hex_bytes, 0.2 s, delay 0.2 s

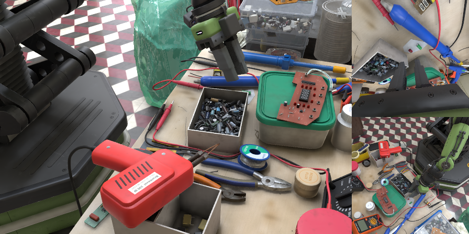R 107 422 686, 38 87 -31, 71 -5 71, 22. Camera 494, -3 61 79, 100 4 0

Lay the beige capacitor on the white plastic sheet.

7F67C27DD87785F98FC3A
